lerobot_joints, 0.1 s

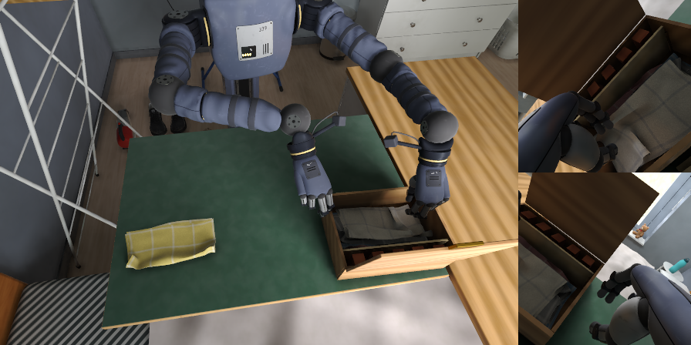R joints 94 18 -92 77 -124 65 -107, 693 -12 147, 13 13 -98, 99 -4 12, 35, tips 14 22 125, 24 72 125, 6 72 126, -10 40 66, -22 39 59. L joints 81 21 -59 44 61 -71 -5, 758 230 112, -6 11 -99, -93 35 10, 20, tips 15 -30 124, 24 -64 125, 6 -65 125, -10 -40 66, -21 -39 59. Torso joints 578. Base. Camera 997 -274 799, -55 18 -82, 31 95 0
{"right_j1.pos": 94.3, "right_j2.pos": 17.5, "right_j3.pos": -92.0, "right_j4.pos": 77.3, "right_j5.pos": -124.2, "right_j6.pos": 65.4, "right_j7.pos": -107.0, "right_grip.pos": 37, "right_thumb_x.pos": 14.5, "right_thumb_y.pos": 21.7, "right_thumb_z.pos": 124.5, "right_index_x.pos": 23.5, "right_index_y.pos": 71.7, "right_index_z.pos": 125.5, "right_middle_x.pos": 6.1, "right_middle_y.pos": 71.9, "right_middle_z.pos": 125.5, "right_ring_x.pos": -9.9, "right_ring_y.pos": 40.0, "right_ring_z.pos": 65.9, "right_little_x.pos": -21.8, "right_little_y.pos": 39.0, "right_little_z.pos": 59.2, "left_j1.pos": 80.9, "left_j2.pos": 21.5, "left_j3.pos": -58.6, "left_j4.pos": 43.8, "left_j5.pos": 61.2, "left_j6.pos": -70.8, "left_j7.pos": -5.1, "left_grip.pos": 21, "left_thumb_x.pos": 14.9, "left_thumb_y.pos": -29.6, "left_thumb_z.pos": 124.1, "left_index_x.pos": 23.5, "left_index_y.pos": -64.3, "left_index_z.pos": 125.2, "left_middle_x.pos": 6.1, "left_middle_y.pos": -64.7, "left_middle_z.pos": 125.1, "left_ring_x.pos": -9.8, "left_ring_y.pos": -40.3, "left_ring_z.pos": 65.7, "left_little_x.pos": -21.4, "left_little_y.pos": -39.3, "left_little_z.pos": 58.9, "t1.pos": 577.6, "forward.pos": 0.0, "left.pos": 0.0, "turn_left.pos": 0.0}

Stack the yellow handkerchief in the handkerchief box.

{"right_j1.pos": 94.3, "right_j2.pos": 17.5, "right_j3.pos": -92.0, "right_j4.pos": 77.3, "right_j5.pos": -124.3, "right_j6.pos": 65.4, "right_j7.pos": -107.0, "right_grip.pos": 37, "right_thumb_x.pos": 14.6, "right_thumb_y.pos": 21.4, "right_thumb_z.pos": 124.5, "right_index_x.pos": 23.5, "right_index_y.pos": 71.8, "right_index_z.pos": 125.5, "right_middle_x.pos": 6.1, "right_middle_y.pos": 72.0, "right_middle_z.pos": 125.5, "right_ring_x.pos": -10.0, "right_ring_y.pos": 40.0, "right_ring_z.pos": 65.5, "right_little_x.pos": -21.6, "right_little_y.pos": 39.0, "right_little_z.pos": 59.3, "left_j1.pos": 79.8, "left_j2.pos": 23.6, "left_j3.pos": -56.5, "left_j4.pos": 49.5, "left_j5.pos": 62.4, "left_j6.pos": -70.8, "left_j7.pos": -1.2, "left_grip.pos": 36, "left_thumb_x.pos": 14.9, "left_thumb_y.pos": -21.6, "left_thumb_z.pos": 124.1, "left_index_x.pos": 23.6, "left_index_y.pos": -70.7, "left_index_z.pos": 125.1, "left_middle_x.pos": 6.1, "left_middle_y.pos": -72.2, "left_middle_z.pos": 125.1, "left_ring_x.pos": -9.8, "left_ring_y.pos": -40.7, "left_ring_z.pos": 66.1, "left_little_x.pos": -21.3, "left_little_y.pos": -39.3, "left_little_z.pos": 59.4, "t1.pos": 577.5, "forward.pos": 0.0, "left.pos": 0.0, "turn_left.pos": 0.0}
